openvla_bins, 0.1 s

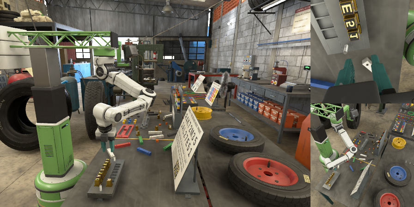R -251 242 983, 0 90 43, -100 -2 3, 32. Base. Camera 588, 1 -97 -25

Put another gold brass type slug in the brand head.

125 125 145 127 127 128 88 128 128 128
